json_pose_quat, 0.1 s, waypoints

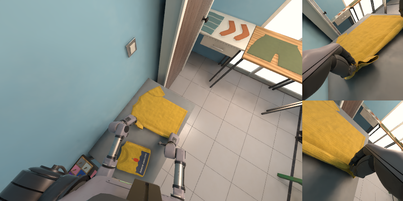R 266 -143 36, -5 -1 -100, 95 -30 -4, 0, tips 15 49 120, 21 58 125, 5 56 125, -11 51 121, -29 53 110. L 309 192 81, -3 -7 -100, -90 43 0, 0, tips 16 -47 121, 21 -58 126, 5 -56 126, -11 -49 122, -29 -51 110. Base. Camera 214 14 970, 35 9 -93, 25 -97 0
{"right": {"position": [0.266, -0.143, 0.036], "rotation": [0.010, -0.807, -0.590, 0.024], "gripper": 0.000, "thumb": [0.015, 0.049, 0.120], "index": [0.021, 0.058, 0.125], "middle": [0.005, 0.056, 0.125], "ring": [-0.011, 0.051, 0.121], "little": [-0.029, 0.053, 0.110]}, "left": {"position": [0.309, 0.192, 0.081], "rotation": [0.032, 0.532, -0.846, 0.020], "gripper": 0.000, "thumb": [0.016, -0.047, 0.121], "index": [0.021, -0.058, 0.126], "middle": [0.005, -0.056, 0.126], "ring": [-0.011, -0.049, 0.122], "little": [-0.029, -0.051, 0.110]}, "base": [0.000, 0.000, 0.000]}

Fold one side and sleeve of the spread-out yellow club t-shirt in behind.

{"right": {"position": [0.282, -0.147, 0.047], "rotation": [0.020, -0.809, -0.587, 0.043], "thumb": [0.020, 0.075, 0.104], "index": [0.019, 0.037, 0.116], "middle": [0.005, 0.046, 0.120], "ring": [-0.011, 0.052, 0.121], "little": [-0.030, 0.053, 0.110]}, "left": {"position": [0.351, 0.179, 0.108], "rotation": [0.025, 0.524, -0.851, 0.030], "thumb": [0.020, -0.075, 0.105], "index": [0.019, -0.034, 0.115], "middle": [0.005, -0.043, 0.119]}}
